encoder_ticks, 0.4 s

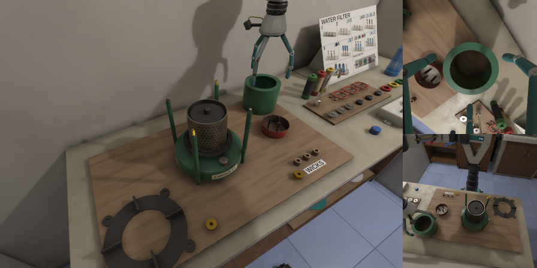R joints 108 37 -107 58 -76 88 -91, 689 -257 959, -1 1 -100, 35 -94 -1, 151, tips 0 -82 199, 71 41 200, -71 41 200. Torso joints 303. Camera 182 271 1322, 65 -32 -69, -48 -88 -5
3272,2465,830,2709,1183,3053,1014,151,0,-82,199,71,41,200,-71,41,200,303

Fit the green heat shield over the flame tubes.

3272,2466,830,2708,1180,3051,1011,158,0,-86,199,75,43,200,-75,43,200,303
